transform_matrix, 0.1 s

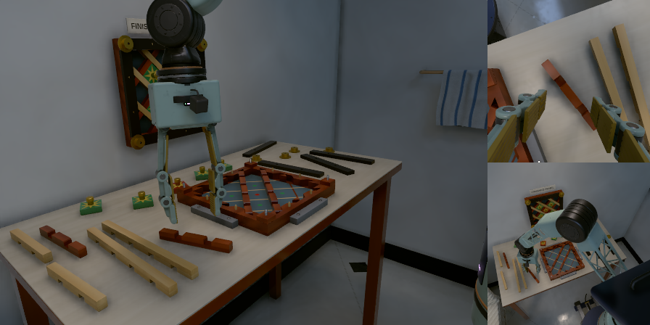R 584 477 82, -7 4 -100, 46 89 1, 73. Base. Camera 91 876 359, 64 -71 -29, -75 -66 -3
matrix: -0.884 0.463 -0.066 0.584 0.462 0.886 0.041 0.477 0.078 0.006 -0.997 0.082; gripper: 0.073
base: 0.000 0.000 0.000

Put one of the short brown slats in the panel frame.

matrix: -0.983 0.178 -0.042 0.583 0.177 0.984 0.010 0.481 0.043 0.002 -0.999 0.082; gripper: 0.040
